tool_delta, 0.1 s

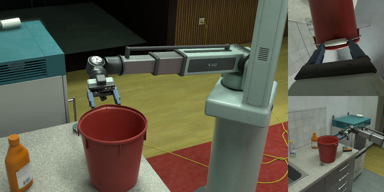R -119 643 1123, 26 26 -93, 96 0 27, 78. Camera 863, 1 47 88, 100 -2 0

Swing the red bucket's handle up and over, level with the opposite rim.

R499500496
